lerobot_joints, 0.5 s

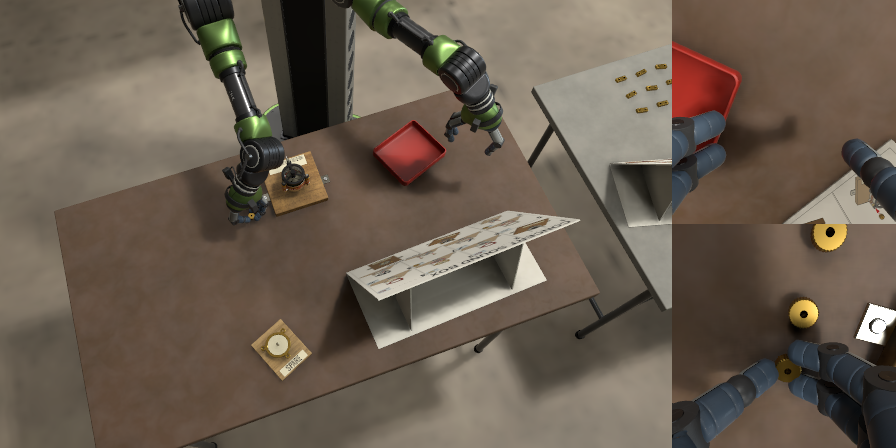R joints -38 22 46 -44 -63 -89, 522 35 16, 0 0 -100, -82 57 0, 6, tips 0 -12 145, 12 11 146, -12 10 146. L joints 57 -17 114 -14 -59 -158, 245 517 139, 0 0 -100, 25 97 0, 75, tips 0 47 145, 12 -45 147, -12 -45 147. Torso joints 828. Base. Camera 1039 414 1341, -38 -12 -92, -27 96 -1
{"right_j1.pos": -37.7, "right_j2.pos": 22.5, "right_j3.pos": 46.4, "right_j4.pos": -43.7, "right_j5.pos": -62.8, "right_j6.pos": -88.8, "right_grip.pos": 4, "right_thumb_x.pos": 0.0, "right_thumb_y.pos": -12.3, "right_thumb_z.pos": 144.7, "right_index_x.pos": 11.5, "right_index_y.pos": 11.1, "right_index_z.pos": 146.3, "right_middle_x.pos": -11.5, "right_middle_y.pos": 9.6, "right_middle_z.pos": 146.2, "left_j1.pos": 57.1, "left_j2.pos": -17.2, "left_j3.pos": 113.8, "left_j4.pos": -13.6, "left_j5.pos": -58.8, "left_j6.pos": -158.4, "left_grip.pos": 59, "left_thumb_x.pos": 0.0, "left_thumb_y.pos": 46.5, "left_thumb_z.pos": 145.4, "left_index_x.pos": 11.5, "left_index_y.pos": -45.3, "left_index_z.pos": 146.6, "left_middle_x.pos": -11.5, "left_middle_y.pos": -45.3, "left_middle_z.pos": 146.6, "t1.pos": 828.4, "forward.pos": 0.0, "left.pos": 0.0, "turn_left.pos": 0.0}

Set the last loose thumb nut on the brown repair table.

{"right_j1.pos": -37.7, "right_j2.pos": 22.4, "right_j3.pos": 46.4, "right_j4.pos": -43.8, "right_j5.pos": -62.8, "right_j6.pos": -88.8, "right_grip.pos": 9, "right_thumb_x.pos": 0.0, "right_thumb_y.pos": -16.0, "right_thumb_z.pos": 145.2, "right_index_x.pos": 11.5, "right_index_y.pos": 14.4, "right_index_z.pos": 146.6, "right_middle_x.pos": -11.5, "right_middle_y.pos": 13.0, "right_middle_z.pos": 146.4, "left_j1.pos": 57.1, "left_j2.pos": -17.1, "left_j3.pos": 113.9, "left_j4.pos": -13.6, "left_j5.pos": -58.9, "left_j6.pos": -158.5, "left_grip.pos": 59, "left_thumb_x.pos": 0.0, "left_thumb_y.pos": 46.8, "left_thumb_z.pos": 145.4, "left_index_x.pos": 11.5, "left_index_y.pos": -45.4, "left_index_z.pos": 147.0, "left_middle_x.pos": -11.5, "left_middle_y.pos": -45.4, "left_middle_z.pos": 147.0, "t1.pos": 828.2, "forward.pos": 0.1, "left.pos": 0.1, "turn_left.pos": 0.0}
